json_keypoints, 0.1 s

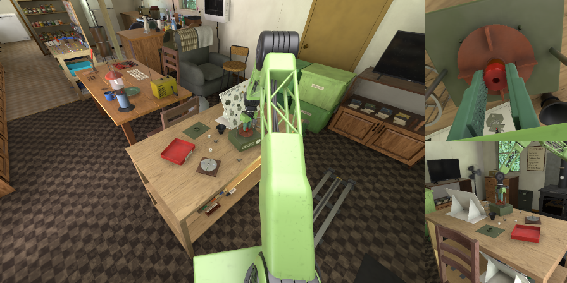R 930 -185 121, 0 0 -100, -39 92 0, 24. Base. Head -8 43. Camera 22 183 892, 72 -10 -68, -14 -99 0
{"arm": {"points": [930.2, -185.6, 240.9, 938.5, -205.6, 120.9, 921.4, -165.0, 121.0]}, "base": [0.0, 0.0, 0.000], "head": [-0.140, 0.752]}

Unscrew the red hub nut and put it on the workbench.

{"arm": {"points": [930.2, -185.2, 241.1, 940.8, -198.6, 121.0, 918.9, -171.3, 121.2]}, "head": [-0.142, 0.751]}
